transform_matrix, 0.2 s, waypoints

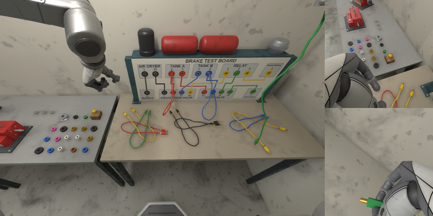R 585 -465 650, 99 10 -7, 9 -99 -5, 3, tips 17 36 123, 19 62 123, 7 49 67, -12 47 60. L 555 200 401, 44 -35 -83, 0 -92 39, 10, tips 17 -32 123, 18 -70 124, 7 -47 80, -11 -43 71. Base. Head -1 47. Camera 135 -2 703, 68 -1 -73, -1 -100 0
right matrix: 0.070 0.093 0.993 0.585 -0.046 -0.994 0.097 -0.465 0.996 -0.053 -0.066 0.650; gripper: 0.003; thumb: 0.017 0.036 0.123; index: 0.019 0.062 0.123; middle: 0.007 0.049 0.067; ring: -0.012 0.047 0.060
left matrix: 0.900 0.003 0.436 0.555 0.173 -0.921 -0.350 0.200 0.401 0.390 -0.829 0.401; gripper: 0.010; thumb: 0.017 -0.032 0.123; index: 0.018 -0.070 0.124; middle: 0.007 -0.047 0.080; ring: -0.011 -0.043 0.071
base: 0.000 0.000 0.000
head: -0.011 0.821

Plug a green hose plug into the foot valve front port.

right matrix: 0.070 0.094 0.993 0.584 -0.046 -0.994 0.097 -0.463 0.996 -0.053 -0.066 0.651; gripper: 0.000; thumb: 0.015 0.047 0.118; index: 0.021 0.054 0.119; middle: 0.007 0.049 0.068
left matrix: 0.899 0.002 0.437 0.554 0.174 -0.920 -0.352 0.201 0.401 0.392 -0.828 0.401; thumb: 0.017 -0.031 0.123; index: 0.018 -0.069 0.124; middle: 0.007 -0.047 0.079; ring: -0.011 -0.044 0.071
base: 0.001 -0.002 0.000
